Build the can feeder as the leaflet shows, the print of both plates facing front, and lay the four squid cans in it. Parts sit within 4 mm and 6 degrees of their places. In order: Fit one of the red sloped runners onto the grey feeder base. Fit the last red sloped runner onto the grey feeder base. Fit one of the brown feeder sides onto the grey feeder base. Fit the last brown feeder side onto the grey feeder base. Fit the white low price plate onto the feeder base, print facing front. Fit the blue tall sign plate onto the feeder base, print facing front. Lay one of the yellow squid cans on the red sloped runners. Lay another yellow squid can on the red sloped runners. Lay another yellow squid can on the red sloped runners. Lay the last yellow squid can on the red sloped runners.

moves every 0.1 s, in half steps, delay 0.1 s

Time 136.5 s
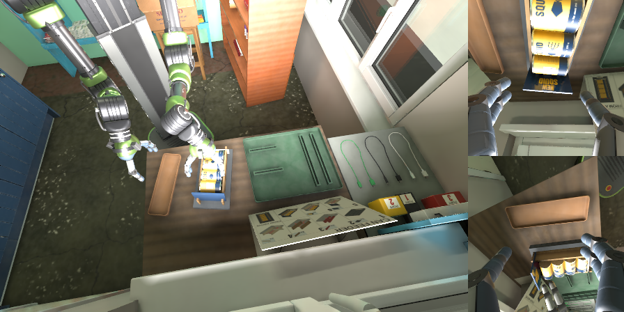C563 R410679334519598492514506599110t500436645i512563647m488563647e354667415 L465682328497591459600501495110t500564645i512437647m488437647e438645435

L481410587
L486442570
L490468548
L495488528
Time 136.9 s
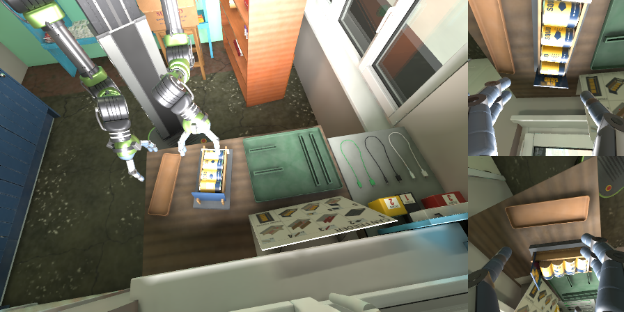C563 R410679334519598492514506599110t500436645i512563647m488563647e354667415 L462668341497591459600501494110t500564645i512437647m488437647e436652443

hold
hold
hold
hold
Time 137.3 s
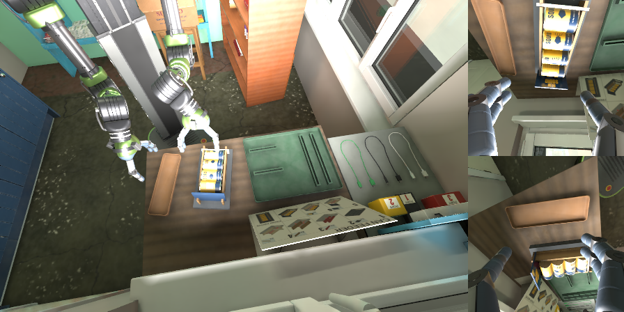C563 R410679333519598492514506599110t500436645i512563647m488563647e354667415 L462667343497591459600501494110t500564645i512437647m488437647e436653445

hold
hold
hold
hold
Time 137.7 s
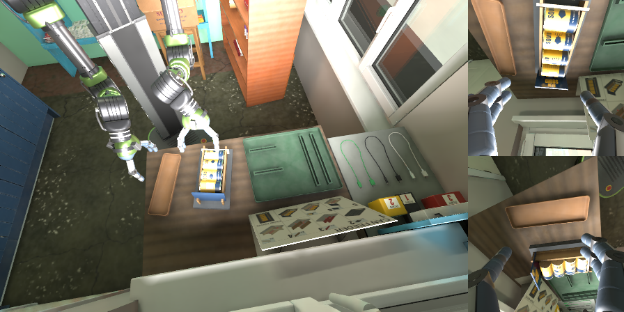C563 R410679334519598492514506599110t500436645i512563647m488563647e354667415 L462667343497591459600501494110t500564645i512437647m488437647e436653445

hold
hold
hold
hold
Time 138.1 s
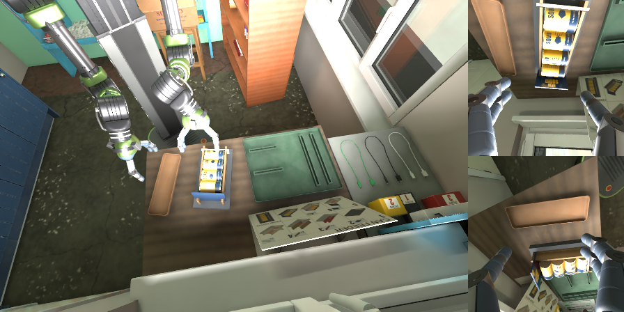C563 R410679334519598492514506599110t500436645i512563647m488563647e354667415 L462667343497591459600501494110t500564645i512437647m488437647e436653445

done
